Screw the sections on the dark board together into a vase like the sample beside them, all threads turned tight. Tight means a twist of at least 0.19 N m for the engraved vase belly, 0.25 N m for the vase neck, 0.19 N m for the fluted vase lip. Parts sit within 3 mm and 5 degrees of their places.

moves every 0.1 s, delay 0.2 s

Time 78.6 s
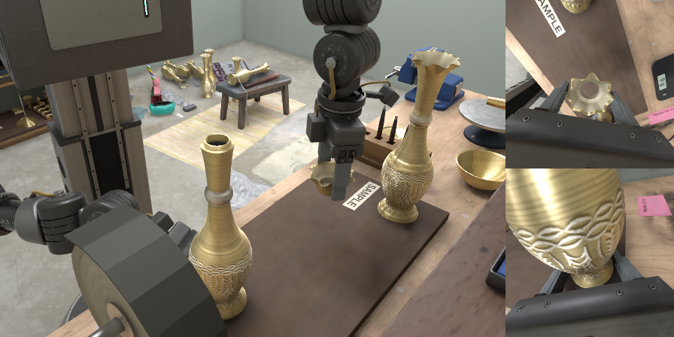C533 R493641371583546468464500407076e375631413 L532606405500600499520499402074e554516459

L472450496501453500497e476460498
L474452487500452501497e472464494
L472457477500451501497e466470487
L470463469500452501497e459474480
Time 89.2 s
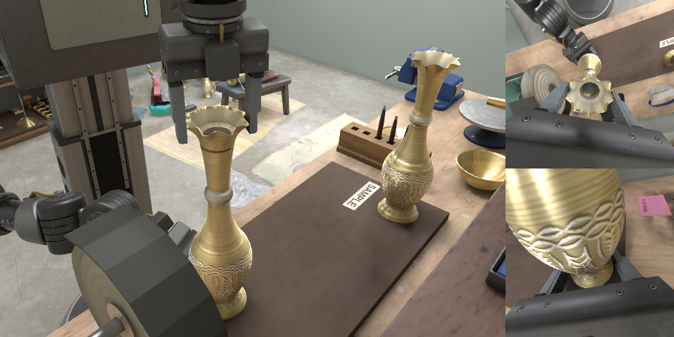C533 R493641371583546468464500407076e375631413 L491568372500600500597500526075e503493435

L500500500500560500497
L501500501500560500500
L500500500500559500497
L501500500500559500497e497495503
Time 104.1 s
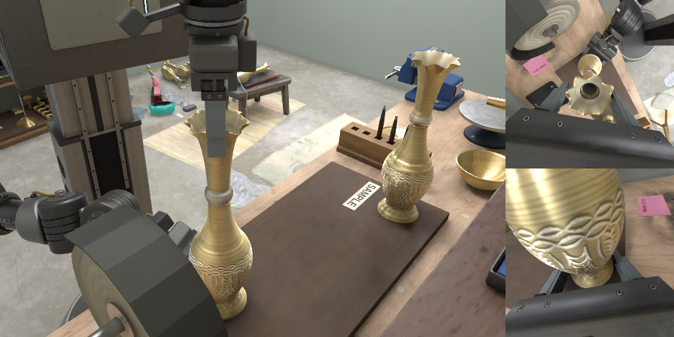C533 R493641371583545467463500407076e375631413 L491569372500600500498500600074e500486438

L500500500500501500497
L500500500500501500497
L500500500500501500497
L500500500500501500497
L500500500500500500497
L500500500500500500497
L500500500500501500497
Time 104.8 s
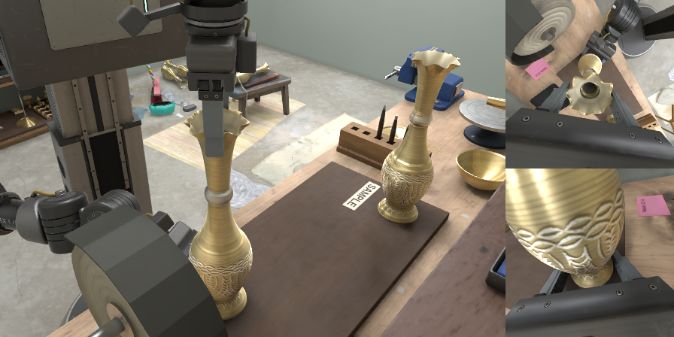C533 R493641371583546467463500407076e375631413 L491569372500600500503500600073e499486438

L500500500500501500497
L500500500500502500497
L500500500500506500497
L500500500500511500497
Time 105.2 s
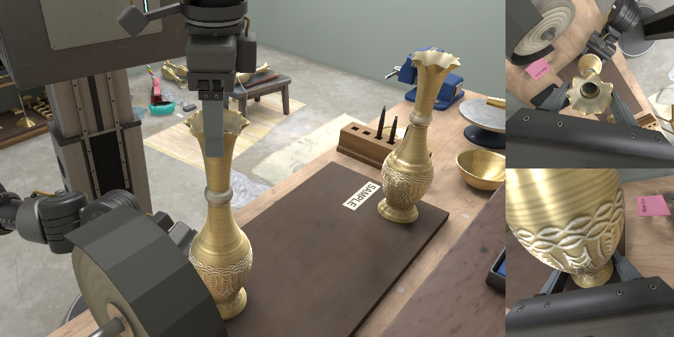C533 R493641371583546467463500407076e375631413 L491569372500600500503500600073e499486438

L500500501500514500500
L499500500500515500500
L499500500500510500506
hold
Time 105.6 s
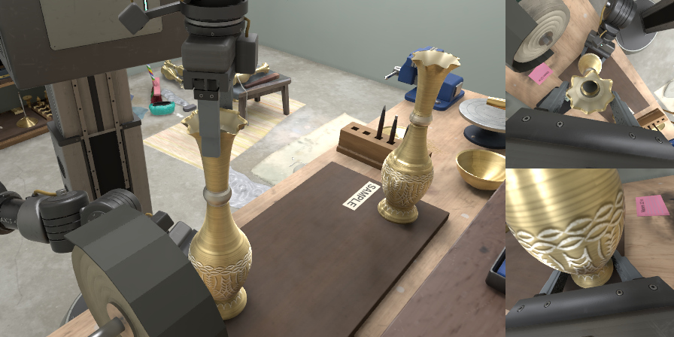C533 R493641371583545466462500407076e376632414 L491569372500600500516500599075e499485439

hold
hold
hold
R501501501500498500519 L500501500500502500517
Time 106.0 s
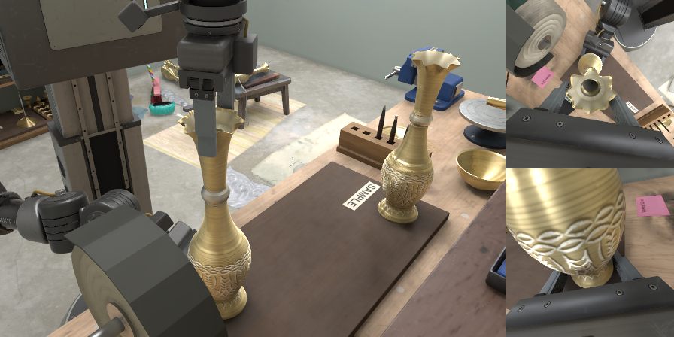C533 R493641371583545467463500407076e376632414 L491569372500600500520500598075e499485439

hold
L501500500
L501499501
hold
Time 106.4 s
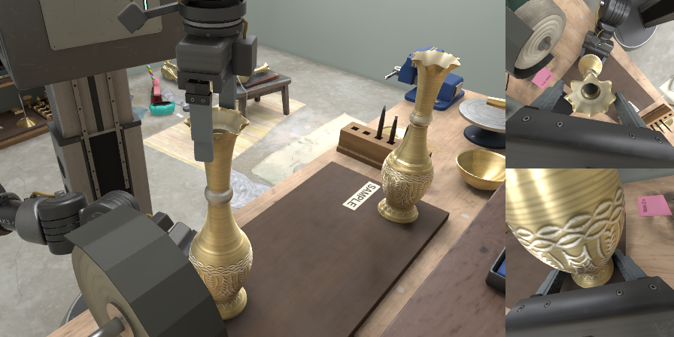C533 R493641372583545468464500407092e375631413 L491569372500600500522500598092e499485439

hold
R498499500500500500515 L500497500500500500518
R495497501 L500492500
R489494504 L500483501500499500500
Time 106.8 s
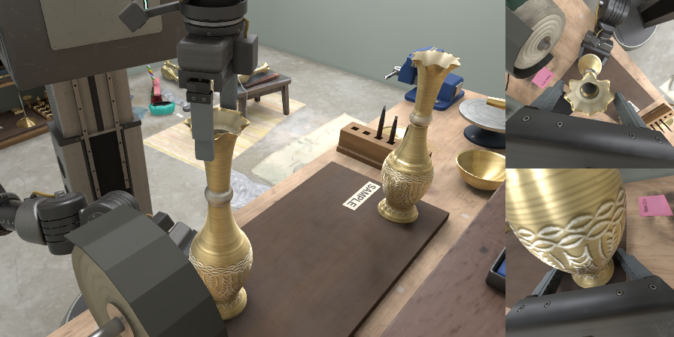C533 R493641372583545468464500407102e375631413 L491569372500600500522500598092e499485439

R484491507 L500473503498498500500
R480490514501501500500 L499470509494493500500
R478490522503503500500 L498474516488485500500e529478529
R480492530506504500500 L498479522484479501500
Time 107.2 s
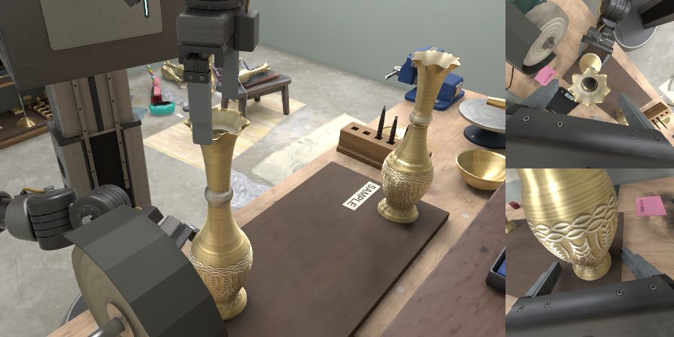C533 R488638373583545468464500407110e372632413 L491561373500600498520502598110e498481441

R485494532507505500500 L499482525481477503500
R488495526e493506529 L499483525480477504500
R489495513500500500500 L498485523481479505500
R489495502497497501500 L497487519485482505500
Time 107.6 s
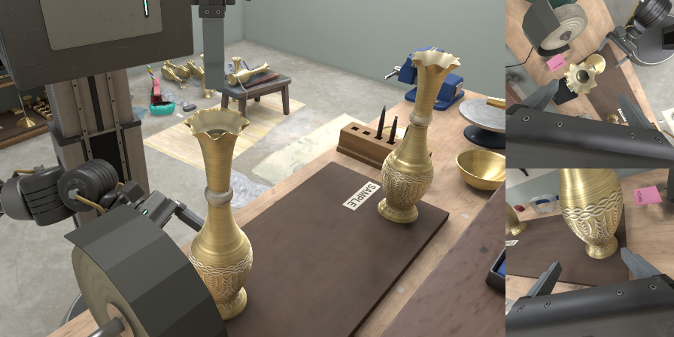C533 R481635385582548467459508409110e365633422 L490553382502597475491526596110e512473455

R490498496496495503500 L497491513489486505500
R493500496496496504500 L498494508493491504500
R496500497497497503500 L500497505495495502500
R499500501498499502500 L501498503497497501500
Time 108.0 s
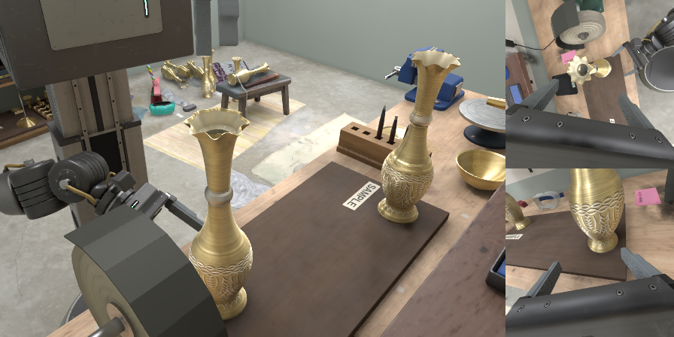C533 R476634386582548468462503407110e362633423 L490548389503590456467543584110e523470467

hold
hold
L499500500
hold
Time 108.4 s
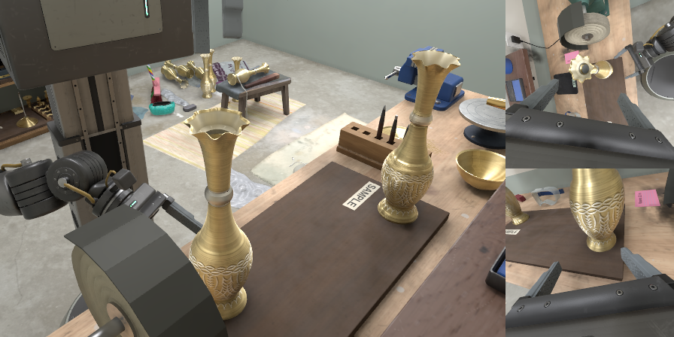C533 R476634387581550468464500407110e361633421 L490547390504588453463545581110e525469470

hold
R500500500
hold
hold
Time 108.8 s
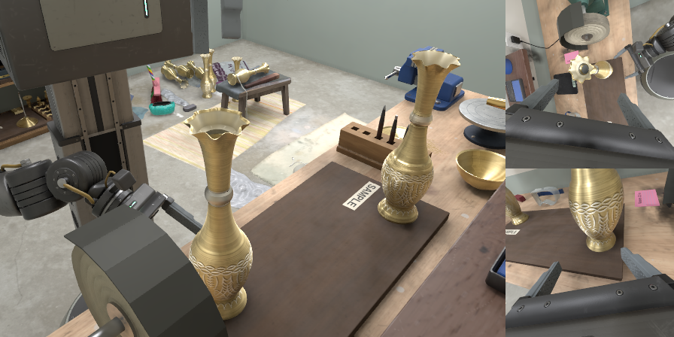C533 R476634386581550468464500407110e361633421 L490547390504588453463545581110e525469470

hold
hold
hold
hold
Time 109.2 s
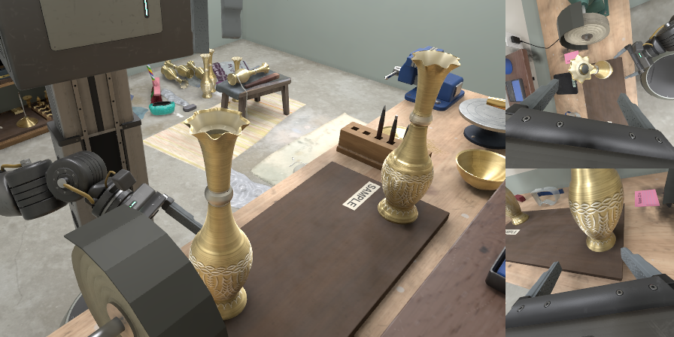C533 R476634386581550468464500407110e361633421 L490547390504588453463545581110e525469470

hold
hold
hold
hold
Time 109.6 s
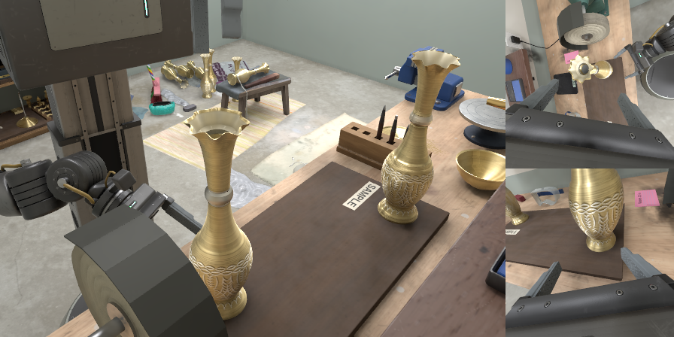C533 R476634386581550468464500407110e361633421 L490547390504588453463545581110e525469470

done
